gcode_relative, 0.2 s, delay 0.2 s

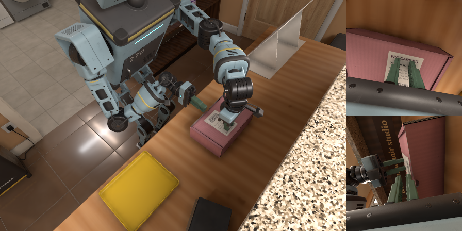R 495 -53 897, 99 -6 -15, -15 -1 -99, 10. L 623 -58 888, 0 -1 -100, -4 -100 1, 20. Base. Camera 790 -520 1590, -43 42 -80, 76 65 -7

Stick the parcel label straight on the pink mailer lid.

T2 G91 G1 X-19.7 Y0.4 Z4.8 A0.0 B0.0 C0.0 S31.2
